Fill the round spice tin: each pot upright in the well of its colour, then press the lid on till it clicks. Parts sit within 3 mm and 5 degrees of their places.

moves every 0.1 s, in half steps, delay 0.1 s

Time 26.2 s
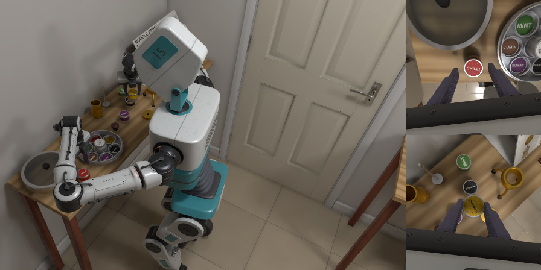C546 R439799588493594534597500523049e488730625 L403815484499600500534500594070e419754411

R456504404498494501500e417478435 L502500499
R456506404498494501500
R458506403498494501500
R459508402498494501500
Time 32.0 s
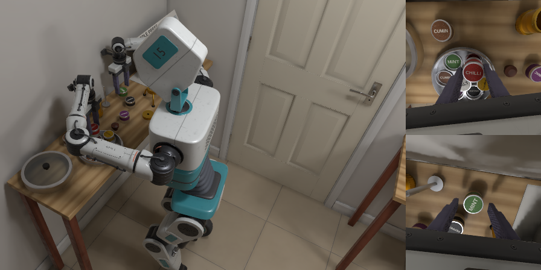C546 R423820624500600500546500589070e497748634 L403813540501600500534499594049e414752466

R500518500 L500536500e499508498
R500508500500500500500 L500524500e499508498
L500520500e499510498
L500520500500500500510e499514498
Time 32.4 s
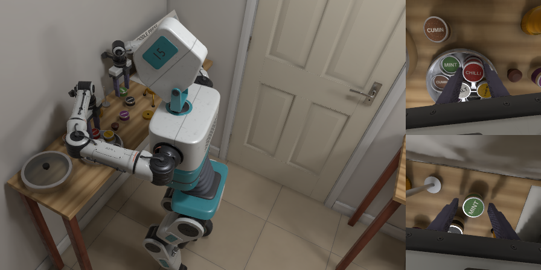C546 R423823624500600500546500589050e497749634 L403820540501600501534499594049e413754466

L500514500500500500505
L503506501
R500500500500500500492 L500502500
L500502500
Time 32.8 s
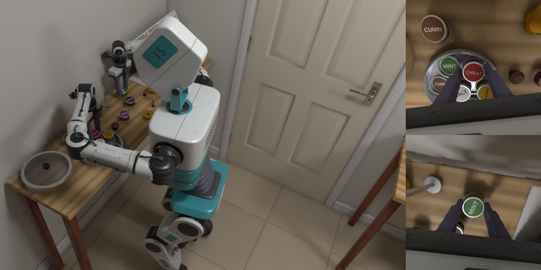C546 R423823624500600500546500589049e497749634 L404822540501600500534499594059e413755466

hold
hold
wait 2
R502480499 L500480500499500503500
R500456496 L500458500
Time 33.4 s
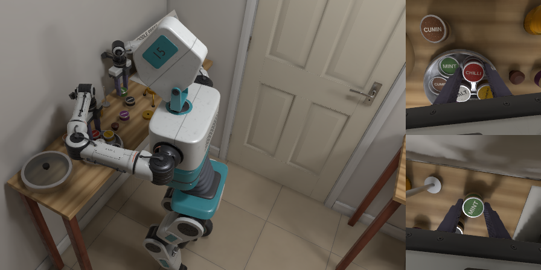C546 R423822624500600500546500589049e497748634 L403821540500600500533500594054e413754466

R501434482500498500500 L504436494
R502426466500496500500 L509426485500502500516
R502432442500492500500 L516424468500504500500
R502448422499488498500 L528432450498504501500e496460453
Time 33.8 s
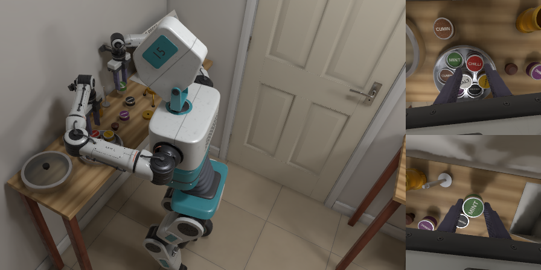C546 R423808618499600500544500590049e497745634 L405807538499600500535500594054e413749464

R499468408499484498500e473476484 L535450431497506499500
R499484402500480500500e467478482 L541470422499510498500
R496494401500476500500e462484480 L543486416499512498500
R494500400499476498500e456490476 L544496414499514498500
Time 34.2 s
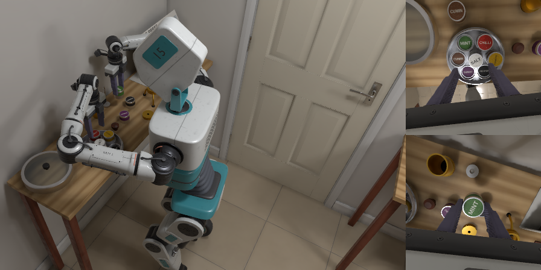C546 R423802595500600501529499596049e489739629 L414797521499600500541500591070e412743447

R489502399497476499500e448490469 L544502414499514498500
R484500402498474501500 L545506416499512498500
R479498402500472500500 L541512422497510499500
R474500404500472500500 L536516431497508499500
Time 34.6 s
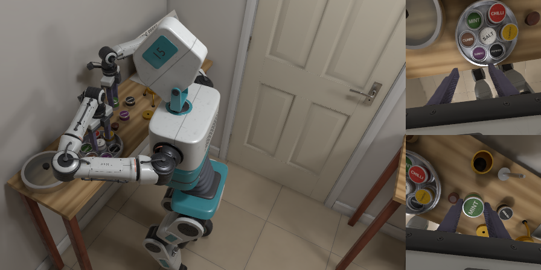C546 R419802574500600501510499599049e477737621 L423798503498600500549501587070e413745429

R468502407498472501500 L528522450
R464502407498472501500e441494439 L517522470499502498500
R460502408498474501500e441492430 L508514488
R456502410501476502500
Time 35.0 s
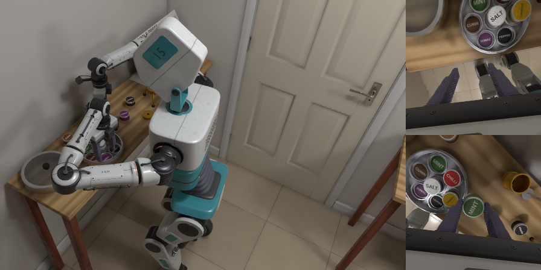C546 R413803555501600500491500600049e466737611 L427802495499600500551501586070e415747422

R454504413501478502500 L500502500499500498500
R450506415498480501500
R453510421498484501500
R457512430499486503500
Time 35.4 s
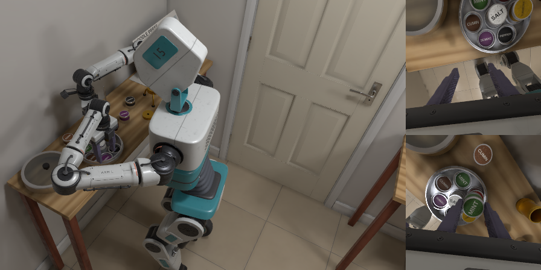C546 R401804534501600500474500597049e452738589 L427802495499600500551501586070e415747422

R466516450499490503500
R477518469
R489512485
hold
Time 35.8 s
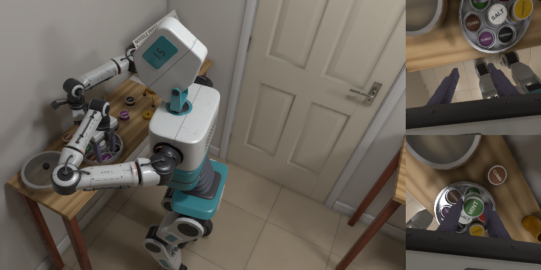C546 R396808526500600500470500595049e449741580 L427802495499600500551501586070e415747422

hold
hold
R500516500
R500532500
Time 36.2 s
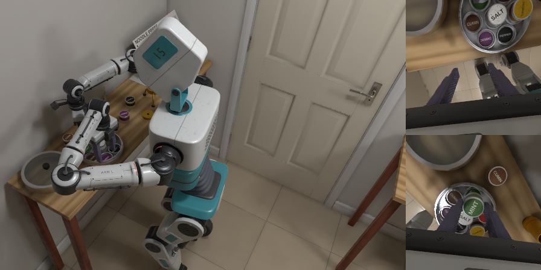C546 R396809526500600500470500595049e449741580 L427802495499600500551501586070e415747422

R500540500
R500540500
R500536500
R500526500
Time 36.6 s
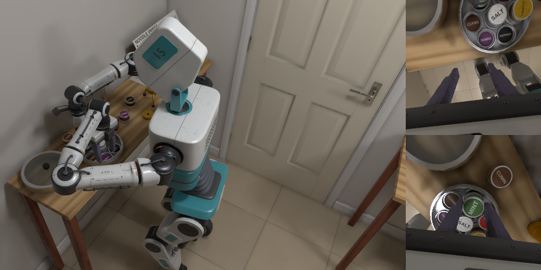C546 R396818526500600500470500595049e448746580 L427802495499600500551501586070e415748422

R502520499
R500518500500500500510
R500512500500500500505
R500508500
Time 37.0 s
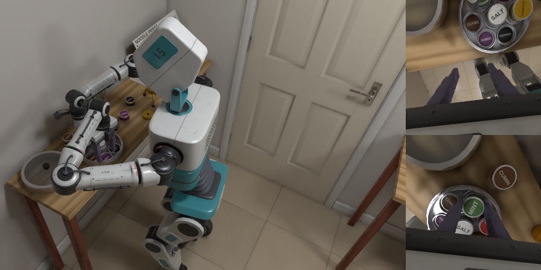C546 R396822526500600500470500595049e448748580 L427802495499600500551501586070e415748422

hold
hold
hold
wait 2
R500478500
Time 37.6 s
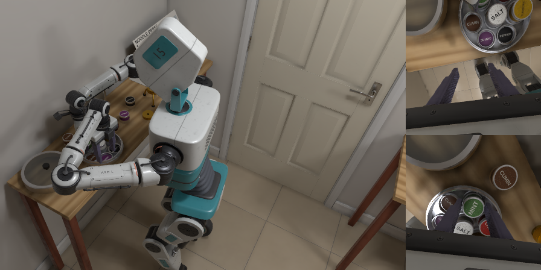C546 R396822526500600500470500595054e448748580 L427802495499600500551501586070e415748422

R503456505500500500516
R513448529500504500500
R527452554500506500500e523466555 L496500502
R537468576500510500500e535470576 L483502515500502500500
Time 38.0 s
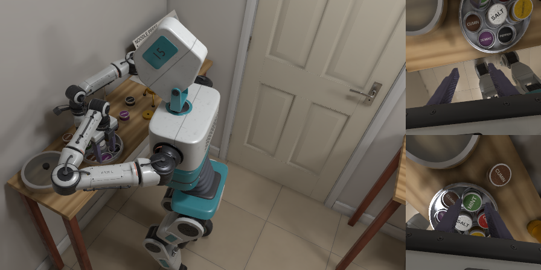C546 R398813530500600500472500596070e451742587 L427802495499600500551500586070e415747422

R543484588500514500500 L464506527
R544494592499518498500 L443508544500504500500
R545498594501520497500 L427510556500508500500
R547500593501520497500 L417514560500510500500
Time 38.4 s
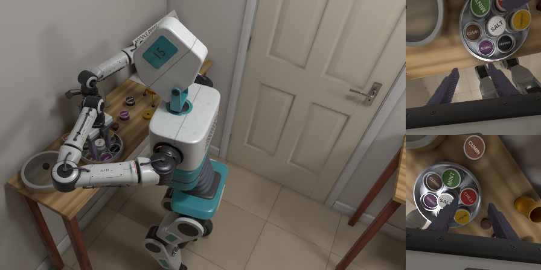C546 R406810547499600500481500598070e458740601 L420803501500600500553500585070e413748427

R546500591499520498500 L414514562500510500500
R544500592500520500500e568498568 L413514564501512502500
R544500592502522499500 L413514564502512504500
R546502591501522497500 L415516563501510502500e501500574
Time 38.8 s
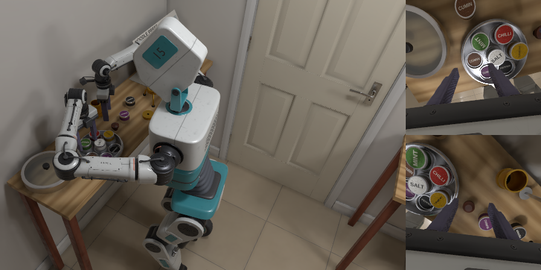C546 R417810570499600500498500600070e476740621 L399807516501600499561500579070e411751445

R544502592501520497500 L415520563501510502500e505498583
R545504594502518499500 L418520562502510504500
R544506592500516500500 L427522556502508504500
R544510586499514498500 L444524541
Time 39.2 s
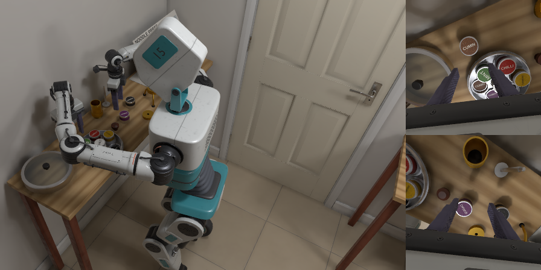C546 R426810588499600500512500599070e489742629 L383810528501600499566500575070e412751459

R538514577501512497500 L463522526
R528516556502508499500 L482512513502502504500
R518518534 L494504505
R508512518502502499500
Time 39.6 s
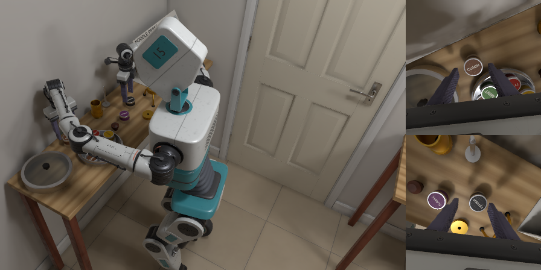C546 R435813605500600500521500598070e504747636 L375815534500600500568500574070e415753471

hold
hold
R499500498
hold
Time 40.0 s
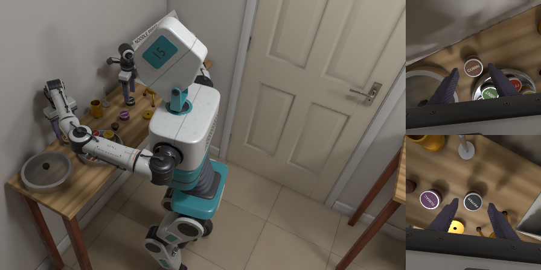C546 R435814606500600500522500598070e504747636 L375815534500600500568500574070e415753471

hold
L502518499499500498500
L501534497
L501538497
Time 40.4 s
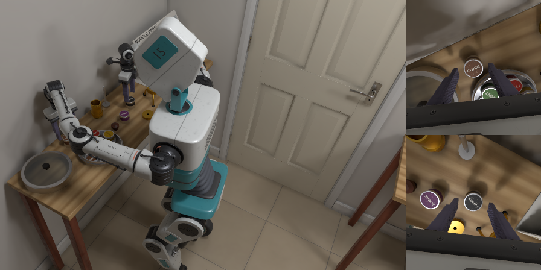C546 R435814606500600500521499598070e504747636 L375817534500600500568500574070e415754471

L500530500500500500473
L500518500
L500508500
L500502500
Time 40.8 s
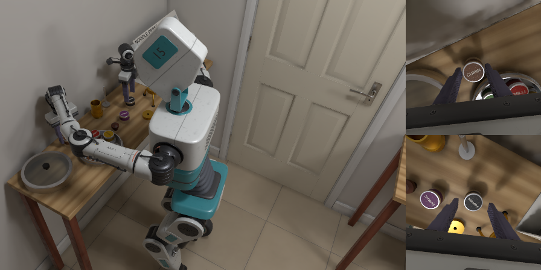C546 R435815606500600500521500598070e504747636 L375823534500600499568500574049e415757470

hold
hold
L500502500500500500492
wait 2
L500482500
L502460499503500501500
L507432497503502501500e496460486
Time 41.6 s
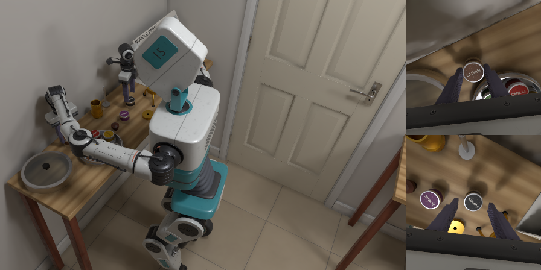C546 R435815606500600500521500598070e504747636 L375820534500600500568500574049e415755470

Re502492499 L517422488500506500500
L535430475500514500500
L553450462499524498500
L560474457499530498500
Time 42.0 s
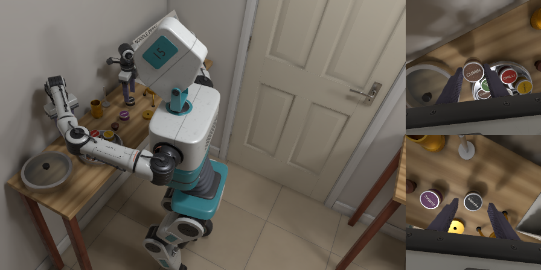C546 R435814606500600500521500598070e504746636 L380806530499600501573500568049e413748460

L559492460499532498500
L557502461499534498500
L557504461499534498500
L559506460499532498500
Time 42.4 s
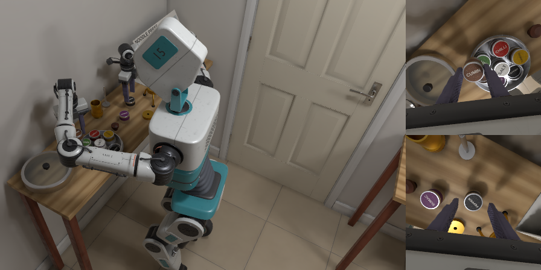C546 R435815606500600500521500598070e504746636 L393804521499600501588500548049e411749447

L558508463499528498500e501500453
L544514471499520498500e501504464
L528518480499512498500e501508478
L514514492e500508487
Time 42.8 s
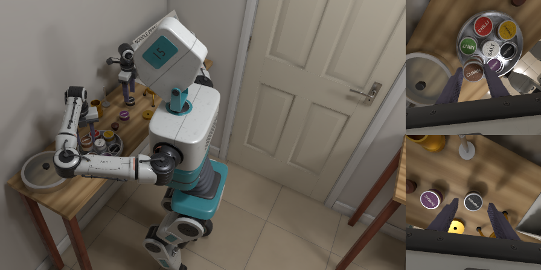C546 R435814606500600500521500598070e504746636 L404806514500600501595500531049e411750439

L504506498
L500500500
hold
R500502500 L500502500
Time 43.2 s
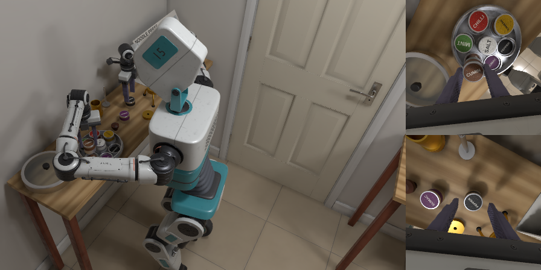C546 R435815606500600500521500598070e504746636 L405807513500600500595500530049e411751439

R500518500498500501500 L500516500
R502534499 L500532500
R503538501 L500540500
R500530500500500500473 L500542500
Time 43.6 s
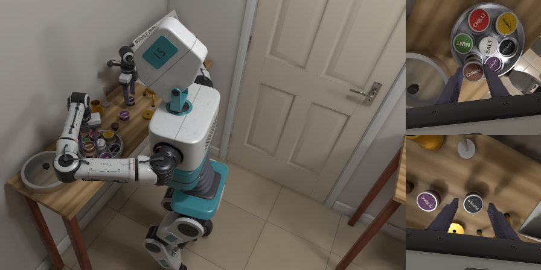C546 R435820606500600500522500598070e504748636 L405813513500600500595500530049e411754438

R500518500 L500536500
R499508498 L500526500
L500520500
R500500500 L500518500501500502510
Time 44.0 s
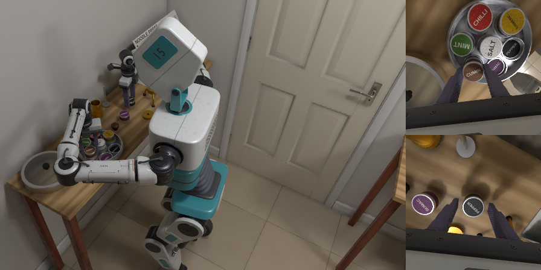C546 R435823606500600500522500598051e504749636 L405820513500600500595500530049e411757438

L500514500501500502505
hold
L500502500
R500500500500500500492
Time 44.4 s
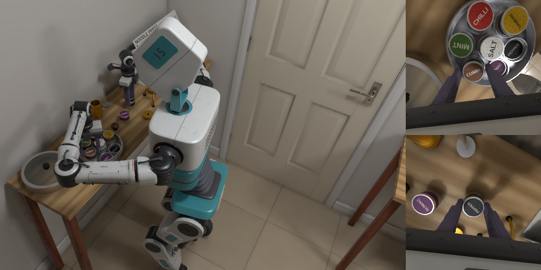C546 R435823606500600500521500598049e504749636 L405822513499600501595500530059e411758438

hold
hold
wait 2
R500478500 L500480500499500498500
R500452496 L497460497
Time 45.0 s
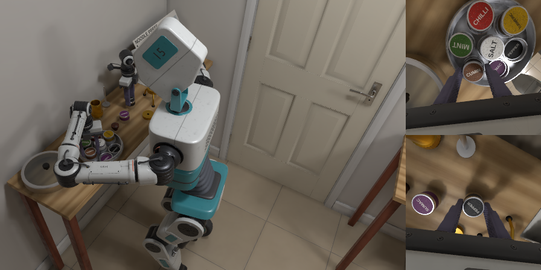C546 R435821606500600500521500598049e504748636 L405820513500600500595500530054e411758438

R499428478500502500500 L482444489497496499500
R496420458502506499500 L462440475498490501500
R492432431502510499500 L439454464500480500500
R491452409500514500500e452464478 L425474455500472500500e505482473
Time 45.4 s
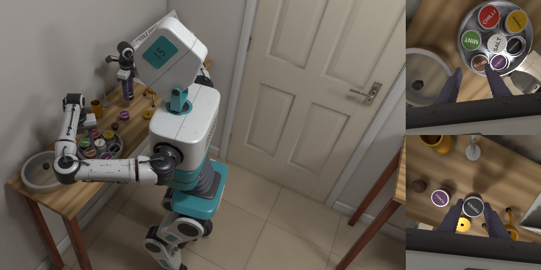C546 R435806597500600501526499597049e500743634 L397809508500600500593500538054e411753435

R491474399498518501500e445466472 L421488453500468500500
R491490394497522499500e438472467 L424494454500466500500
R489498390497524499500 L425500455500466500500
R489500390498526501500 L422504454499468503500
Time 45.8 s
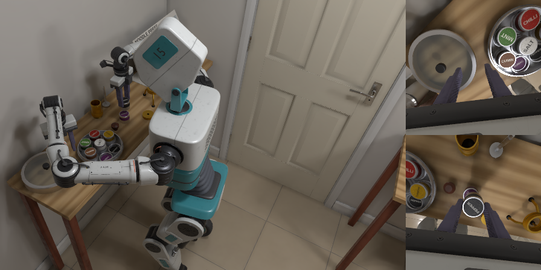C546 R433802577500600501539499592049e490737629 L382807499501600500582499557054e412751432

R490500392498526501500 L425510455499472503500
R490502392500524500500e433476440 L433514460501476502500
R490504392498524501500e434478433 L452520472500484500500
R490504392498524501500e439482429 L469522481498492501500
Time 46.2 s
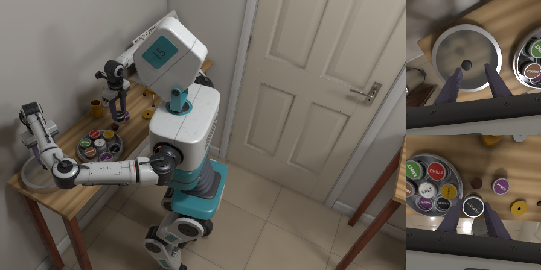C546 R430803550500600501557499582049e471731613 L366810489501600500568499573054e412752432

R491508399498520501500e442488427 L486514493
R492514407498514501500e450494430
R494518430498510501500
R496520458
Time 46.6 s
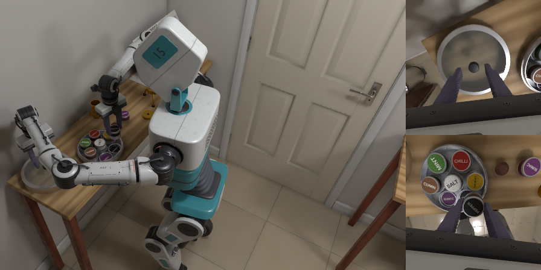C546 R429806530500600501567499575049e460730598 L364812488501600499567500574054e412753432

R498512481498502501500 L500498500
hold
hold
L500500500
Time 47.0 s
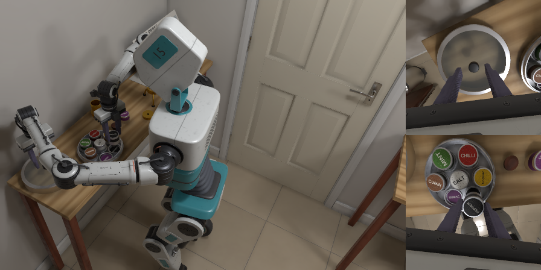C546 R429807528500600500567500574049e458730596 L364812488501600499567500574054e412753432

R498502501
R498516501
R498532501
R498540501
R498542501500502500500
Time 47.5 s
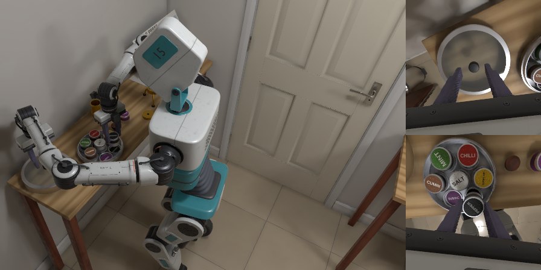C546 R428812528500600500567500574049e457733596 L364812488501600499567500574054e412753432

R500536500
R500526500
R500520500
R500518500500500500510
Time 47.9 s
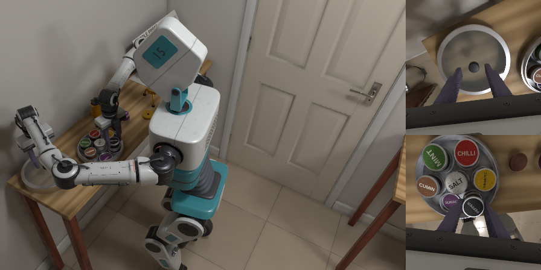C546 R428819528500600500568500573049e456736596 L364812488501600499567500574054e412753432

R500514500502500499505
R500508500
hold
hold
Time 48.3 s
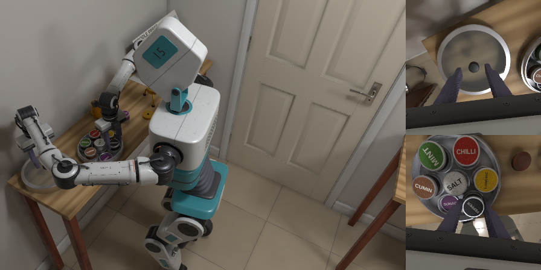C546 R428822528500600501568499573059e455738595 L364812488501600499567500574054e412753432

hold
hold
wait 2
R500476500498500501500
R499454507498502501516
